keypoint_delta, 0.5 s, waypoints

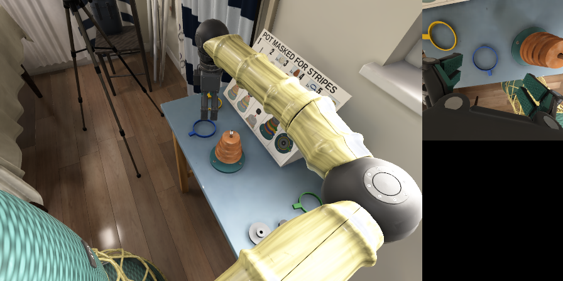R 13 516 559, -1 100 -2, 1 -2 -100, 112. Camera 1413, 3 78 63, 100 -4 0

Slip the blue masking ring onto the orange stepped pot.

R485581520501498503501501502
